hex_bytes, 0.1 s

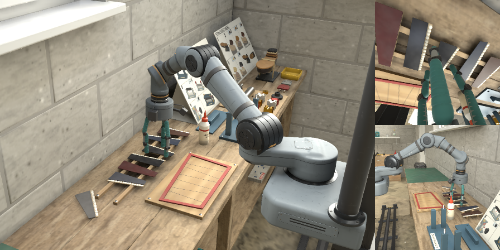R -83 827 1432, -1 100 -4, -66 2 75, 75. Base. Camera 855, 1 45 89, 100 -3 0

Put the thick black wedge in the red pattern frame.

80B8048088008008006AD800800800
